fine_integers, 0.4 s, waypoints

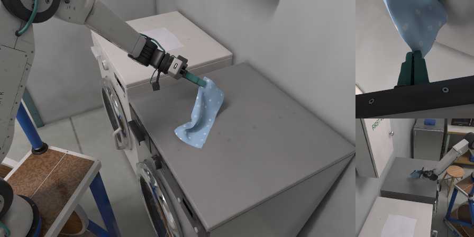R 593 559 127, 91 6 -42, -34 70 -63, 2. Camera 743 -178 667, -22 69 -69, 95 30 0
59339,55872,12682,-8172,18621,-4453,189

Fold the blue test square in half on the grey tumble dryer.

58910,62005,8303,-9859,18068,-7036,0
